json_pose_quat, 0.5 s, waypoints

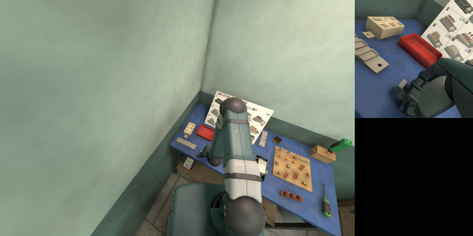R 447 17 17, 7 18 -98, 97 -26 2, 16, tips 16 29 124, 21 61 125, 4 61 125. Base. Camera 15 180 956, 62 6 -78, 9 -100 0
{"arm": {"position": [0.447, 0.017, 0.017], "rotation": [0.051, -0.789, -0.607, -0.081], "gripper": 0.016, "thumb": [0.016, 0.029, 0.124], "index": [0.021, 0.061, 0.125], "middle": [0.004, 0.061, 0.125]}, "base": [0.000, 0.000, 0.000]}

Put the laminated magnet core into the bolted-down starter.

{"arm": {"position": [0.447, 0.018, 0.016], "rotation": [-0.012, -0.693, -0.720, 0.001], "gripper": 0.002, "thumb": [0.014, 0.033, 0.123], "index": [0.021, 0.058, 0.124], "middle": [0.004, 0.060, 0.124]}}
